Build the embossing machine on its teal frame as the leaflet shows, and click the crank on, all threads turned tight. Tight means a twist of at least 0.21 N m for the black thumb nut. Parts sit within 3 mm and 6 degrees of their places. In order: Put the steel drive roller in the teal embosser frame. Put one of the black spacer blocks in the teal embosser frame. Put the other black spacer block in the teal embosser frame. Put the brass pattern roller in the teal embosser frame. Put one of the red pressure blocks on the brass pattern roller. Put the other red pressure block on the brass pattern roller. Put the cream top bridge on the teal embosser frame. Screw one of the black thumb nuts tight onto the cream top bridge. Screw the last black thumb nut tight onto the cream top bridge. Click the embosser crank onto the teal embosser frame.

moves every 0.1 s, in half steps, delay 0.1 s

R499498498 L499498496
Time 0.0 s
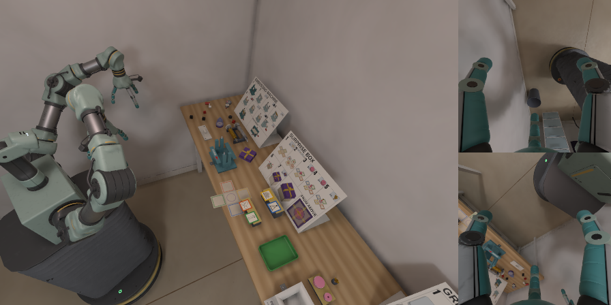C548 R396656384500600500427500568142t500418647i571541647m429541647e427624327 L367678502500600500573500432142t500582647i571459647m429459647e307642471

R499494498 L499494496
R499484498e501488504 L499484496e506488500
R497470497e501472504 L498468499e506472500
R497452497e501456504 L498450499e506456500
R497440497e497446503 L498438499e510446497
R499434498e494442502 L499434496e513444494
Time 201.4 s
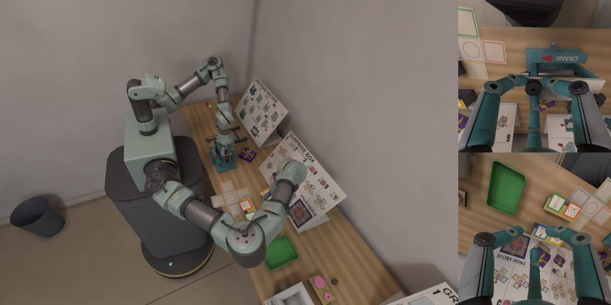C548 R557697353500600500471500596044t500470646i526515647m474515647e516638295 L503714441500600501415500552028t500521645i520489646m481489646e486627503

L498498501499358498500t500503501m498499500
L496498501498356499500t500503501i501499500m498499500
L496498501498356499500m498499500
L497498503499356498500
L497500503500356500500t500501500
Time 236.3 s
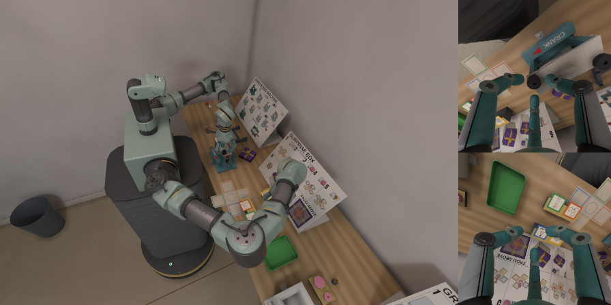C548 R557697353500600500471500596044t500470646i526515647m474515647e516638295 L503710441500600501468499595040t500528647i524486646m476486646e489650509

L498524501t500498500i498501500m501501500
L498524501t500492498i491506497m510506497
Lt500501501i502499501m498499501
Li503499501
Li505497502m495497502
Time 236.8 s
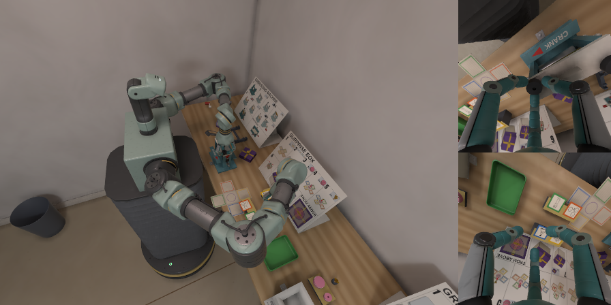C548 R558697353500600500471500596044t500470646i526515647m474515647e516638295 L503714441500600501468499595031t500524646i520488645m480488645e489652509

Li502499501
hold
Lt500496500i497502500m503502500
Lt500495500i496502500m504502500
L498498501500502500500t500495500i496502500m505503500
L498498501500504500500t500495500i496502500m504502500
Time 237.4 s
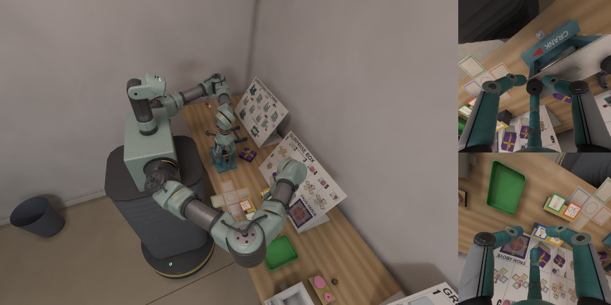C548 R557697353500600500471500596044t500470646i526515647m474515647e516638295 L503714441500600501468499595030t500522647i520488646m479488647e489652509

L498498501500510500500t500496500i496502500m505503500
L496498501499526498500t500495498i494504497m507504497
L496498501500544500500t500483491i480512488m521512487
L496498501500558500500t500473484i470518477m531518476
L498498501500562500500t500477487i474516482m529514480
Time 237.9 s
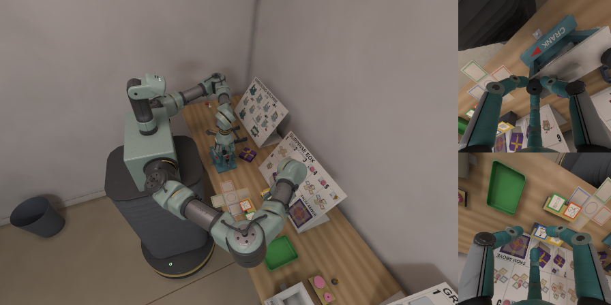C548 R558697353500600500471500596044t500470646i526515647m474515647e516638295 L503714441501600501485499599021t500518646i515490646m483492646e489651509

L498496499500564500500t500483491i481514487m524509486
L498496501500564500500t500480489i479518484m529509483
L498496499500564500500t500478487i477522481m533509479
L498496499500560500500t500475484i475525477m537509475
L498496499500542500500t500475485i477527478m537506476
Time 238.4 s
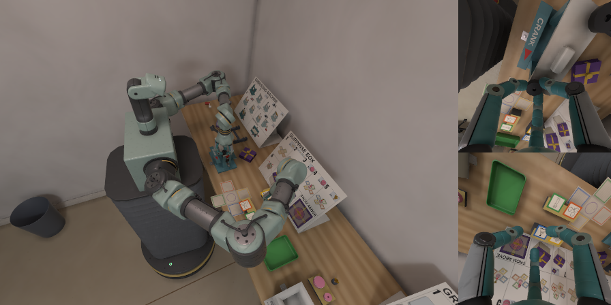C548 R557697353500600500471500596044t500470646i526515647m474515647e516638295 L503714441500600501526499596020t500517645i511486645m481498645e489648509

L498496499500524500500i479529478m538503476
Lt499476486i481531478m538501477
Lt499477486i482533479m538500478
Lt499477486i483534478m538498478
Lt499482490i485527484m531500484
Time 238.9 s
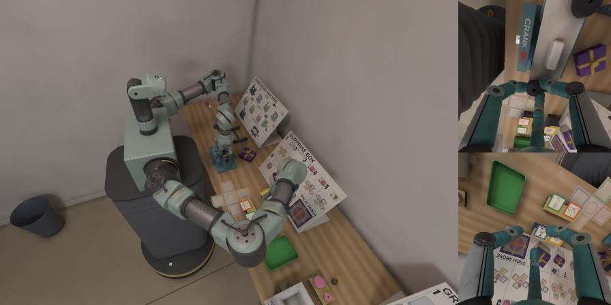C548 R557697353500600500471500596044t500470646i526515647m474515647e516638295 L503714441500600501544499590020t500517645i509484644m481500645e489647508

Lt500494497i494508496m510502496
L498494499498500499500t500501500i500499500m499500500
L498494499498498499500t500502500i502499500m499498500
L498494499500496500500t500502500i503499500m498497500
L498494499500496500500t500503500i504499500m498497500
L496490501500496500500t500509500i511499501m492491501
L495462506500496500500t500511500i512501502m495489501
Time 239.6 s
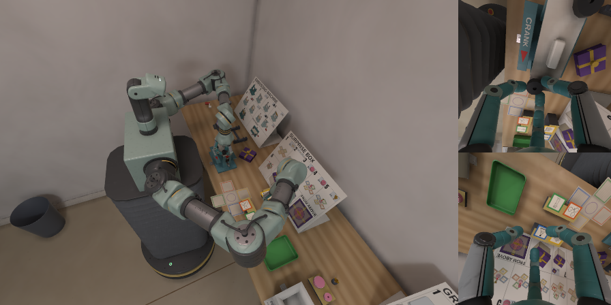C548 R558697353500600500471500596044t500470646i526515647m474515647e516638295 L503714441500600501542499591028t500522646i513482645m477498645e489647509

L492436517500492500500t500507500i510502501m497490501
L487434554500478500500t500502501i506502501m500493501
L478456594500464500500
L470486625500452500500e401502602
L467504637500448500500i501501500e390514601
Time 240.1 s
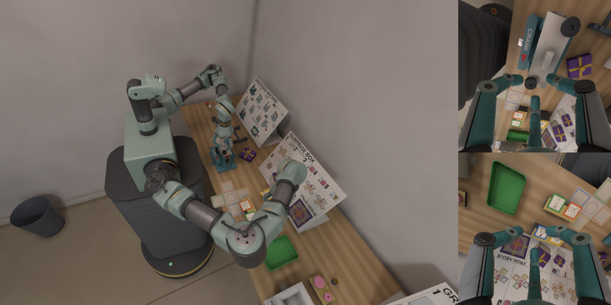C548 R558697352500600500471500596044t500470646i526515647m474515647e516638295 L501704450500600501529499596044t500530647i525484646m474486647e477642520

L468514639500446500500e382518595
L467516637500446500500
L468514634500446500500
L468514634500448500500
L469514636502448499500
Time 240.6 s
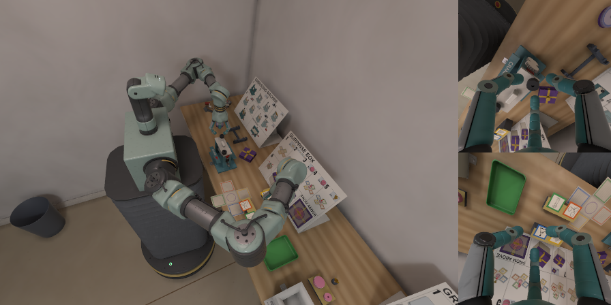C548 R557697353500600500471500596044t500470646i526515647m474515647e516638295 L495707480500600500489500599044t500530647i525485646m474486647e450647538

L469516636502448499500
L469514636502446499500
L469514636500446500500
L471514636500446500500
L470514634502448499500
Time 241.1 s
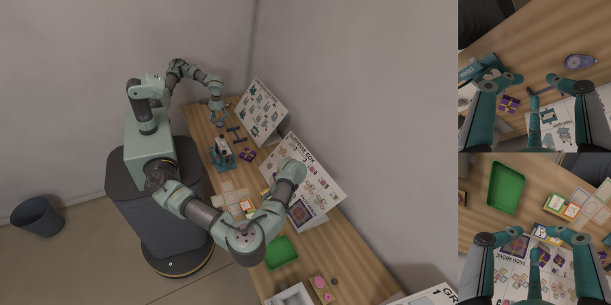C548 R557697353500600500471500596044t500470646i526515647m474515647e516638295 L488711510501600500451501587044t500530647i525485646m474486647e425653546

L470516634502448499500
L468514634502448499500
L469514636502446499500
L468514634502446499500
L470514634502446499500
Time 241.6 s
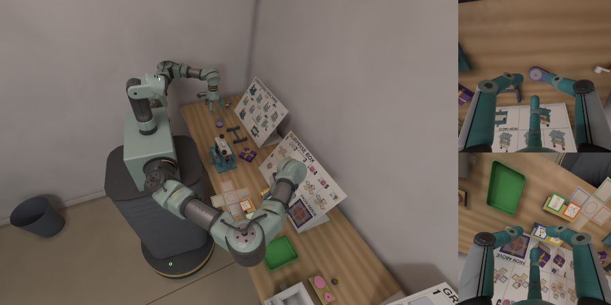C548 R557697353500600500471500596044t500470646i526515647m474515647e516638295 L482714539501600500421501562044t500530647i525485646m474485647e411658546

L470514634500448500500
L470514634500448500500
L470516634502446499500e510498499
L472518633502446499500e521496500
L473526629502448499500e534498503
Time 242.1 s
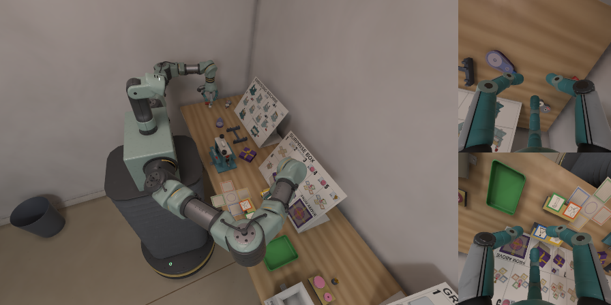C548 R557697353500600500471500596044t500470646i526515647m474515647e516638295 L476718568501600500403501526044t500530647i525485646m474485647e409659546

L476544609502454499500e540506503
L481564585502460501500
L487578550502470501500
L494578521502482499500
L497554503
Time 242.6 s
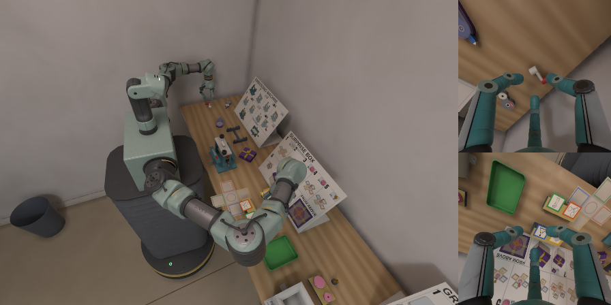C548 R557697353500600500471500596044t500470646i526515647m474515647e516638295 L472731588500600500400500496044t500530647i525485646m474485647e416662546

hold
L499502496502498499500
hold
hold
hold
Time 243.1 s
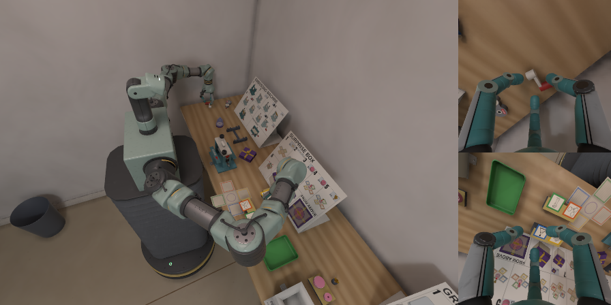C548 R557697353500600500471500596044t500470646i526515647m474515647e516638295 L472736589500600501400500493044t500530647i525485646m474485647e416663546

hold
hold
L499496496
L500494494
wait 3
Lt500493500i497502500m503501500
hold
